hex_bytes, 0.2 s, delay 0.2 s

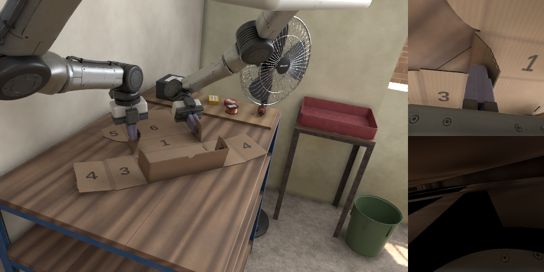R 7 450 900, 41 37 -83, 90 0 44, 2. L -178 433 791, 7 100 3, 90 -8 44, 0. Base. Camera 1329, 4 47 88, 100 -8 0

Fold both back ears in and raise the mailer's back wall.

800800800800800800FFF80385D8B2800800800FFF800800800
